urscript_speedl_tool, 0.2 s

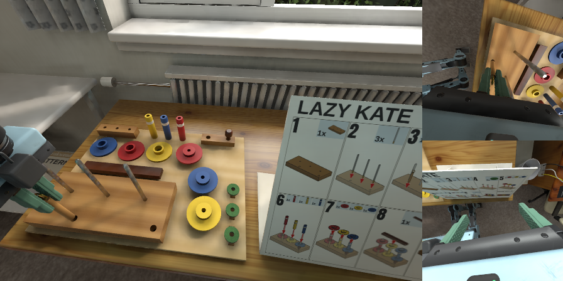R 409 67 99, 0 100 0, 100 0 5, 110. L -276 290 136, 0 100 0, 11 0 99, 11. Base. Head -3 46. Camera 409, 0 72 69, 100 0 0

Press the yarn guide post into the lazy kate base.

speedl(in_tool([0.000, 0.000, 0.000, 0.00, 0.00, 0.00]), a=5) # right
rq_move(0) # right
speedl(in_tool([-0.001, 0.001, 0.037, 0.00, 0.00, 0.00]), a=5) # left
rq_move(255) # left
set_base([0.000, 0.000, 0.00])
set_head([0.00, 0.00])
